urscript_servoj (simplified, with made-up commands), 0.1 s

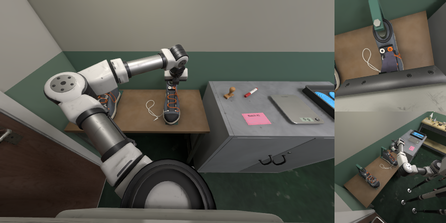R joints -54 106 84 112 96 76 -63, 784 -34 200, 43 0 -90, 1 -100 0, 0. Torso joints 615. Base. Camera 246 1 602, 63 1 -77, 1 -100 0
servoj([-0.9364, 1.8479, 1.4736, 1.9580, 1.6730, 1.3313, -1.0925])
rq_move(255)
set_torso([0.615])
set_base([0.000, 0.000, 0.0000])

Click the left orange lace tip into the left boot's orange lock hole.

servoj([-0.9288, 1.8365, 1.4919, 1.9512, 1.6892, 1.3212, -1.0931])
